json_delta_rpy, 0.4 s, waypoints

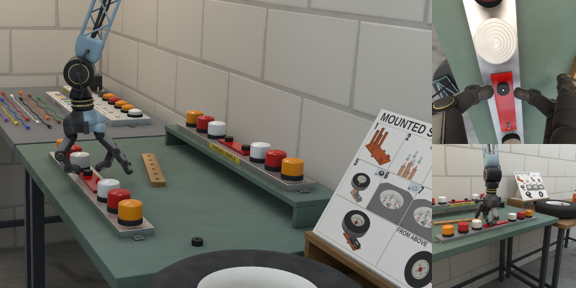R 496 128 891, 8 -3 -100, 90 -43 9, 37, tips 0 -32 158, 30 111 168, 0 29 160, -30 107 170. Camera -478 -1518 1448, 64 73 -24, 76 -65 5

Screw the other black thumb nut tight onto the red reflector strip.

{"arm": {"position": {"x": -1.1, "y": -37.3, "z": 45.6}, "rotation": {"roll": 0.2, "pitch": 0.5, "yaw": 1.2}, "grip": 0.25, "thumb": {"thumb_x": 0.0, "thumb_y": -0.3, "thumb_z": -0.8}, "index": {"index_x": 0.0, "index_y": 14.3, "index_z": -11.8}, "middle": {"middle_x": 0.0, "middle_y": 0.7, "middle_z": 0.0}, "ring": {"ring_x": 0.0, "ring_y": 16.4, "ring_z": -11.6}}}
